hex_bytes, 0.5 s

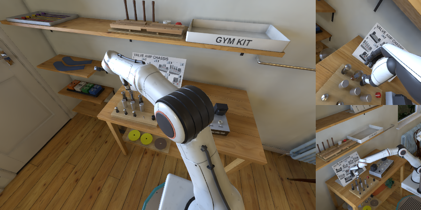R -179 510 640, 2 100 6, 20 -6 98, 39, tips 21 36 176, 33 96 178, 9 97 178, -14 57 94, -31 56 84. Base. Head 19 47. Camera 680, 0 73 68, 100 0 0

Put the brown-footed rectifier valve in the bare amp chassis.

855779935800800800B64800800800800800800800800800800800800800800800800800800800800
